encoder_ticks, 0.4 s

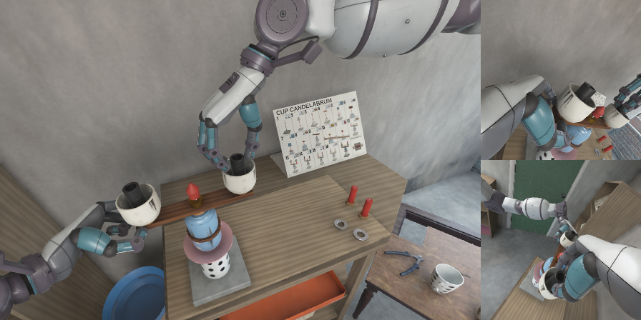R joints 117 41 -96 97 114 -58 -22, 691 -38 396, -4 -2 -100, 27 96 -2, 34, tips 22 30 153, 33 85 155, 9 85 154. L joints 47 29 -9 88 93 -72 22, 749 166 291, -25 -89 -37, -96 27 -1, 19, tips 24 -30 134, 25 -85 136, 9 -55 78. Torso joints 534. Camera 374 142 652, 69 -41 -59, -57 -82 -10
3382,2510,951,3147,3348,1390,1794,34,22,30,153,33,85,155,9,85,154,2578,2378,1945,3050,3101,1233,2296,19,24,-30,134,25,-85,136,9,-55,78,534

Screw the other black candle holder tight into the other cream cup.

3381,2511,951,3147,3348,1389,1794,34,22,29,154,33,84,155,9,85,154,2578,2377,1945,3050,3101,1233,2296,5,25,-39,130,28,-73,131,9,-55,78,534
